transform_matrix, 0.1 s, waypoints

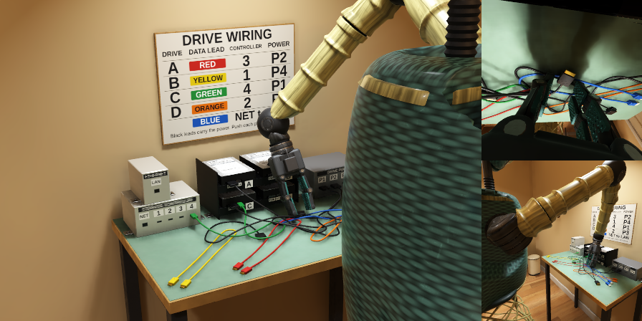R 647 -167 38, -42 -6 -90, -25 -95 19, 38. Base. Camera -493 692 619, 82 -49 -30, -52 -85 -3
matrix: 0.870 -0.253 -0.423 0.647 -0.307 -0.950 -0.064 -0.167 -0.385 0.186 -0.904 0.038; gripper: 0.038
base: 0.000 0.000 0.000

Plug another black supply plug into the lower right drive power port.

matrix: 0.873 -0.250 -0.419 0.646 -0.302 -0.951 -0.061 -0.167 -0.383 0.180 -0.906 0.035
